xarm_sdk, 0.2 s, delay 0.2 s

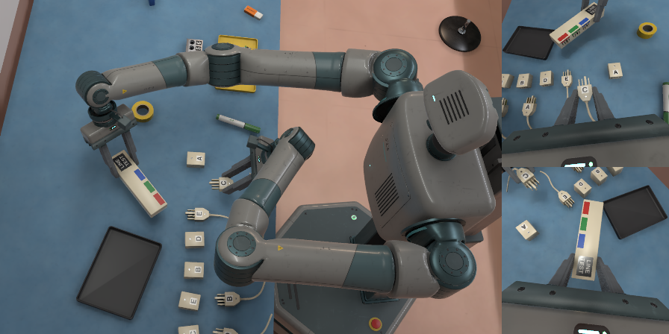R 737 -179 81, -20 36 -91, 84 54 3, 51. L 468 -113 82, 56 -2 -83, -5 -100 -2, 34. Camera 669 511 1549, -16 -41 -90, -98 12 13
right.set_servo_cartesian([737.2, -179.3, 81.1, 178.1, -24.1, 123.6])
right.set_gripper_position(341)
left.set_servo_cartesian([467.9, -113.3, 82.0, -178.8, -34.2, -3.8])
left.set_gripper_position(225)

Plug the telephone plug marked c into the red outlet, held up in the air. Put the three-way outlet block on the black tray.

right.set_servo_cartesian([713.6, -146.7, 144.8, 171.8, -28.5, 113.3])
right.set_gripper_position(275)
left.set_servo_cartesian([508.3, -51.1, 149.6, -171.9, -39.9, -6.5])
left.set_gripper_position(2)
